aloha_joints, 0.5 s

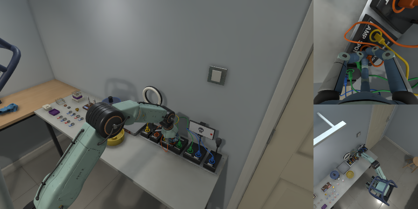R joints 8 32 79 6 40 -13, 632 -80 66, 32 0 -95, 95 3 32, 2, tips 0 -3 142, 12 2 145, -11 4 144. Torso joints 177. Base. Camera -42 -449 818, 68 49 -54, 58 -82 -1
[0.141, 0.557, 1.375, 0.102, 0.702, -0.234, 0.01, 0.000, -0.003, 0.142, 0.012, 0.002, 0.145, -0.011, 0.004, 0.144, 0.177, 0.000, 0.000, 0.000]

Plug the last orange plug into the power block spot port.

[0.132, 0.635, 1.229, 0.061, 0.880, -0.193, 0.00, 0.000, 0.003, 0.138, -0.008, -0.005, 0.134, 0.007, -0.003, 0.133, 0.177, 0.000, 0.000, 0.000]
